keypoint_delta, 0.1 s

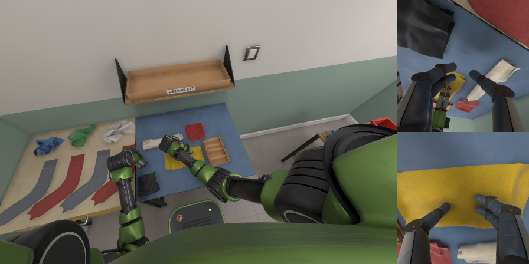R -96 892 360, -1 100 0, -96 -1 -28, 44, tips 0 -31 145, 12 30 147, -12 30 147. L -322 799 298, 21 97 13, -55 0 84, 24, tips 0 21 146, 12 -20 146, -12 -20 146. Base. Camera 1690, 0 85 53, 100 0 0

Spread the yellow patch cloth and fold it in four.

R500502500491499497510499502t500505500i500495500m500495500 L500500500497500505502500497t500501500i500500500m500500500 B500500500
